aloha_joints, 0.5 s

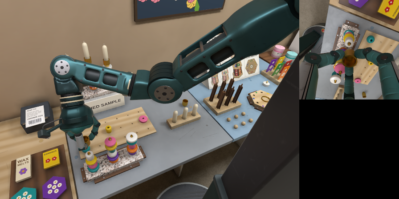R joints -81 38 64 40 -112 83, 92 483 206, 1 0 -100, 98 18 1, 24, tips 0 -19 152, 18 10 151, -18 10 151. Torso joints 827. Base. Camera -283 315 730, 73 -7 -68, -7 -100 3
[-1.413, 0.668, 1.119, 0.700, -1.954, 1.448, 0.16, 0.000, -0.019, 0.152, 0.018, 0.010, 0.151, -0.018, 0.010, 0.151, 0.827, 0.000, 0.000, 0.000]

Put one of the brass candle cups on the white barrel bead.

[-1.427, 0.719, 0.958, 0.639, -1.985, 1.212, 0.06, 0.000, -0.006, 0.145, 0.002, 0.000, 0.142, -0.001, 0.000, 0.142, 0.827, 0.000, 0.000, 0.000]
